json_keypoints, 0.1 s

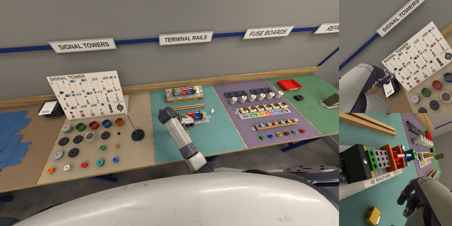R 436 -175 54, -35 -24 -91, 50 -86 3, 23, tips 17 21 106, 16 74 108, 6 43 74, -10 40 66, -21 39 59. L 378 506 522, 0 0 -100, -100 0 0, 96, tips 15 12 123, 21 -106 124, 4 -106 125, -13 -107 122, -28 -104 102. Base. Head -9 54. Camera 122 -11 703, 58 -9 -81, -15 -99 0
{"right": {"points": [478.2, -146.7, 162.4, 425.4, -156.7, 53.0, 447.0, -193.6, 54.3], "thumb": [16.5, 20.6, 106.3], "index": [16.4, 73.6, 108.0], "middle": [6.4, 43.2, 74.0], "ring": [-9.8, 40.4, 66.0], "little": [-21.4, 38.8, 59.4]}, "left": {"points": [377.9, 505.6, 641.9, 319.9, 505.7, 521.9, 435.9, 505.6, 522.0], "thumb": [15.0, 12.0, 123.1], "index": [21.1, -105.7, 124.2], "middle": [4.0, -106.2, 125.3], "ring": [-12.6, -106.9, 121.5], "little": [-28.2, -104.4, 102.2]}, "base": [0.0, 0.0, 0.000], "head": [-0.149, 0.950]}

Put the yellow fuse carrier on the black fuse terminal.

{"right": {"points": [482.8, -143.7, 131.8, 422.9, -158.2, 26.6, 445.4, -195.0, 27.7], "thumb": [16.4, 20.4, 106.8], "index": [16.3, 73.8, 108.0], "middle": [6.4, 43.2, 74.1], "ring": [-9.9, 40.4, 66.0], "little": [-21.1, 38.8, 59.5]}, "left": {"points": [378.1, 505.8, 641.8, 320.1, 505.8, 521.8, 436.1, 505.7, 521.8]}, "head": [-0.146, 0.950]}
